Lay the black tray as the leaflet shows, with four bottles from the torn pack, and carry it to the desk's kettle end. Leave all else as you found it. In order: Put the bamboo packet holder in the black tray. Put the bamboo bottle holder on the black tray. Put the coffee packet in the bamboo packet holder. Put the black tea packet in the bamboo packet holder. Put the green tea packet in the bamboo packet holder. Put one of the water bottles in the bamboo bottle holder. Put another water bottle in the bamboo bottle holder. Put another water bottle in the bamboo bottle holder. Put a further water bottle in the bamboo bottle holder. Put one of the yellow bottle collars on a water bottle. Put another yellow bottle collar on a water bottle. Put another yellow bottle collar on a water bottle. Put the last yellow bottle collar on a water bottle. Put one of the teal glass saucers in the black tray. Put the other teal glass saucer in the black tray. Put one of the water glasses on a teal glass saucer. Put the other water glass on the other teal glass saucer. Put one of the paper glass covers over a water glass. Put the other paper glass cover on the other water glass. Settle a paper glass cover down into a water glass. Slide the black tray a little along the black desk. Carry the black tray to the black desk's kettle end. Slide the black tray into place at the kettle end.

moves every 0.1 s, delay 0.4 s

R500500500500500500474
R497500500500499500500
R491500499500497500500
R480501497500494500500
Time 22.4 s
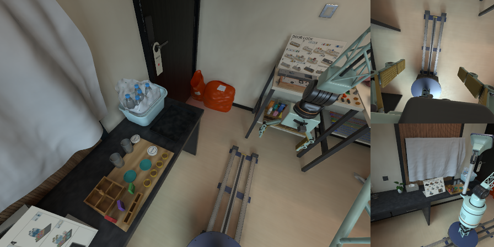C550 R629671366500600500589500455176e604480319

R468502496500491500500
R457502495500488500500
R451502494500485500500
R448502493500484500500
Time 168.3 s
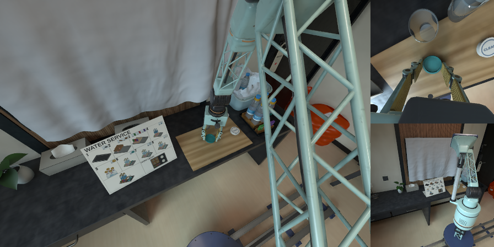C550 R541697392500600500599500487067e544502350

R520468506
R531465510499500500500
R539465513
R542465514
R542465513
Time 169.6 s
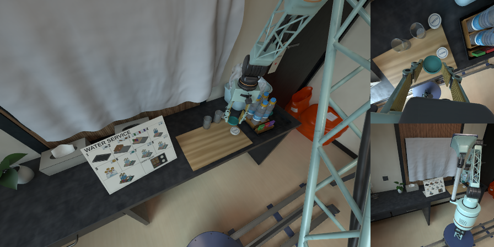C550 R578659404499600500599501488067e570481331

R548478516
R550481516
R551484516
R552487517
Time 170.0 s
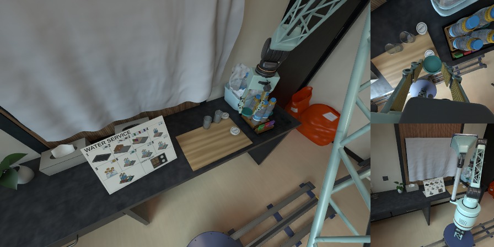C550 R596646410499600500599501488067e579479327

R552490517
R553494517
R553498518
R553501518
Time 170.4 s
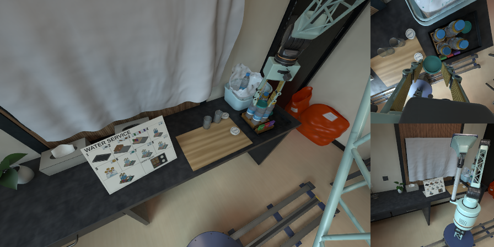C550 R617638417499600499599501488067e590483328

R553506517
R552511517
R549521516
R544531515
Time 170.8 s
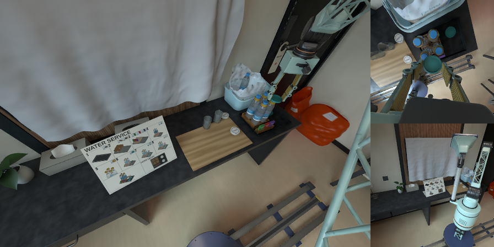C550 R639635424498600499599501488067e602492332

R536541512
R527548510
R517554507
R509556504
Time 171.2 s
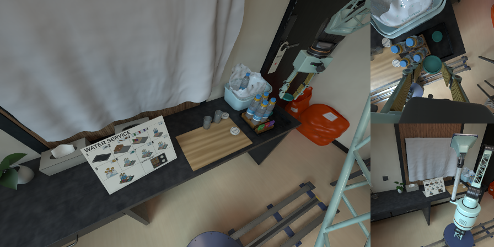C550 R660640431498600499599501488067e615506339

R503557502
R500557501
R499554501
R498547500
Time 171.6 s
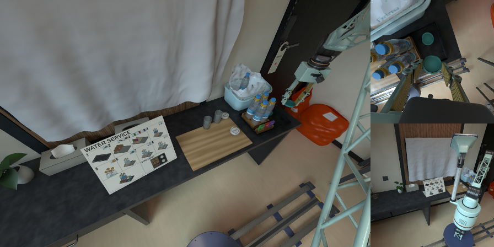C550 R671661434499600499599501488067e622521345

R498535500
R499522500
R499510500
R499503500
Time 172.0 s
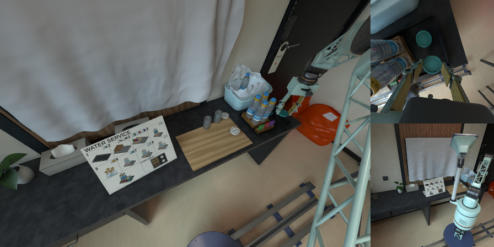C550 R672683434499600499599500488067e625533351

hold
hold
hold
R500504500
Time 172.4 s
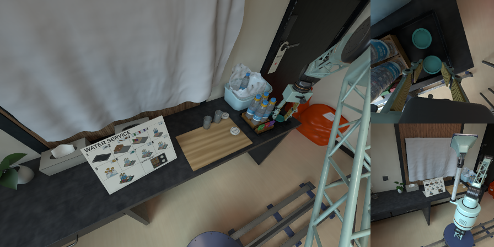C550 R671691434500600500599500488067e625536352

R500508501
R499513501
R499514501
R499513500
R500508500500500500510
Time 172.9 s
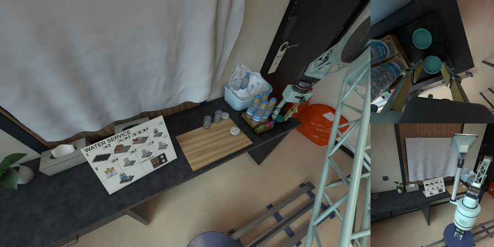C550 R671692435500600500599500488067e626537352

hold
hold
R500500500
hold
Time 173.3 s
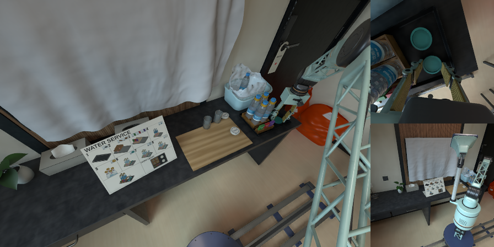C550 R671698435500600500599500488067e626541354

hold
R500494500
R500485500
R500470500
R500459500
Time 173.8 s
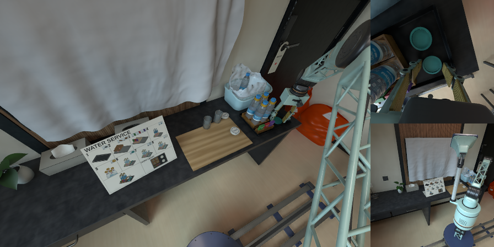C550 R671698435500600500599500488077e626541354

R500450500500500500500
R500445500
R499443500
R497444500
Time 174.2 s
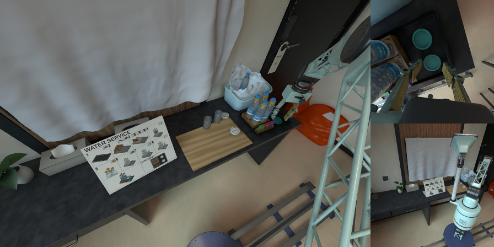C550 R671687435500600500599500488077e625533351

R492445499
R486446499
R475451498
R466458496499500500492
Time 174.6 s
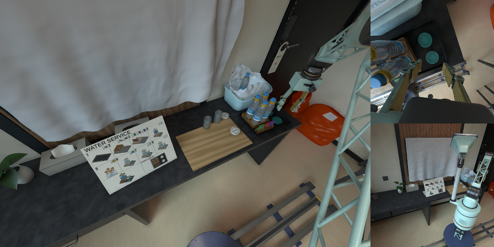C550 R671663435501600501599500488077e621519345

R456469494
R450478494
R446489494
R444495494
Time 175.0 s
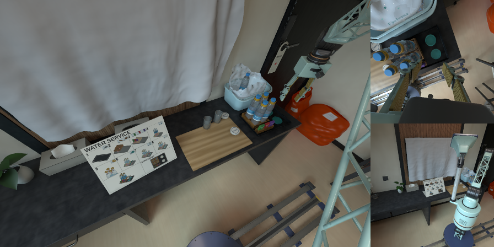C550 R661643434501600501599499488077e613505339

R443500494
R444503493
R444506493
R444508493
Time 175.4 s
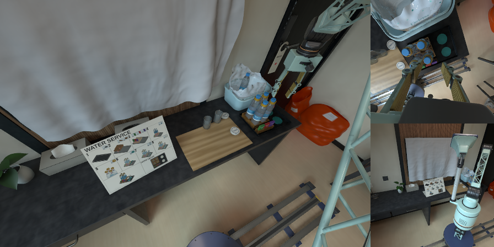C550 R639636431502600501599498488069e599493335

R444509493
R444510493
R445513493
R446514494
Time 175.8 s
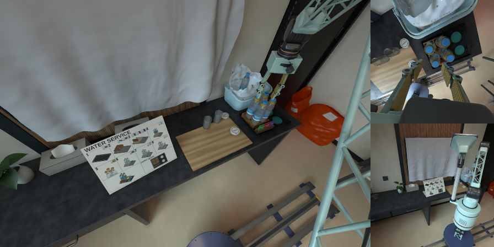C550 R615638428502600501599498487069e586487334

R446516494
R446517494
R447519493
R448519493
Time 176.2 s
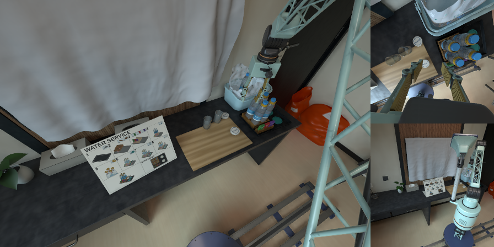C550 R592644425502600501599498487069e574485334

R448520494
R447521494
R447521494
R449522494
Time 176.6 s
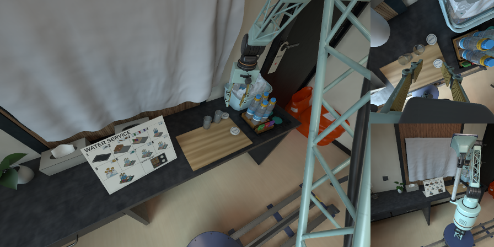C550 R570651422502600500599498487069e562485336

R455524494
R464525495
R479522497
R492517499
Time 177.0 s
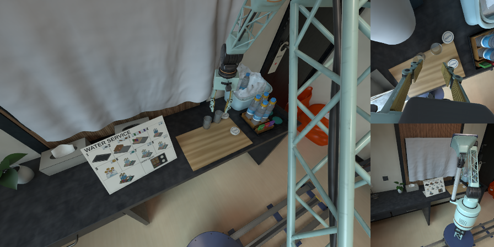C550 R548660419502600500599498487069e549489340

R500510501
R501504500
hold
hold
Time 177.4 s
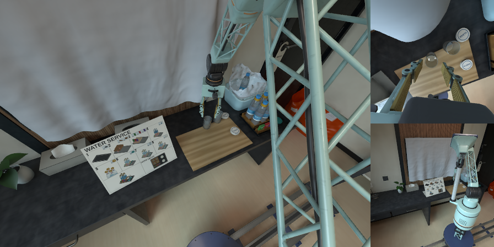C550 R537669418502600500599498488069e542493344

hold
R500505500
R499512500
R499521501
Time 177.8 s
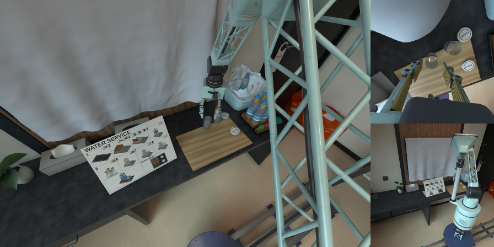C550 R538670418501600500599499488069e543494344

R499525501
R499522500
R499516500
R499507500
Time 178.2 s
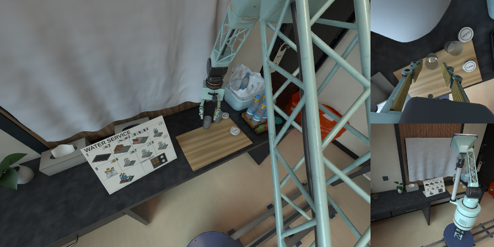C550 R537675418501600500599499488069e543497347

R500502500
hold
R500500500500500501480
hold
